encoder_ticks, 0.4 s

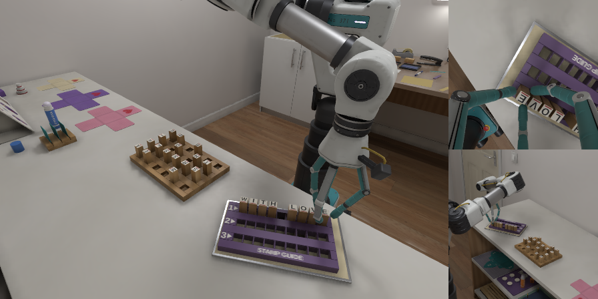R joints 111 1 -111 99 102 -67 157, 513 158 56, 2 1 -100, 44 -90 0, 26, tips 0 -19 199, 17 10 200, -17 9 200. Torso joints 291. Base. Camera 950 221 477, -66 -51 -56, -61 79 0
3312,2059,784,3175,3212,1281,3830,26,0,-19,199,17,10,200,-17,9,200,291,0,0,2048

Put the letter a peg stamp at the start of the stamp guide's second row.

3341,2127,810,3224,3225,1251,3724,27,0,-19,199,18,11,200,-17,10,200,291,0,0,2048
